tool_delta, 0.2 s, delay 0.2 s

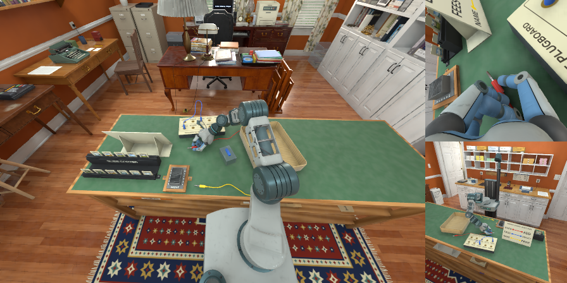R -118 735 557, -70 69 -18, 67 72 17, 0, tips 0 21 130, 18 0 157, 0 -19 96, -18 0 157. Base. Head 1 51. Camera 751, 0 77 63, 100 0 0

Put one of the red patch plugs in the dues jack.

R500500500503500499500t500505495i500500500m500495501r499500500 B500500500 E499500
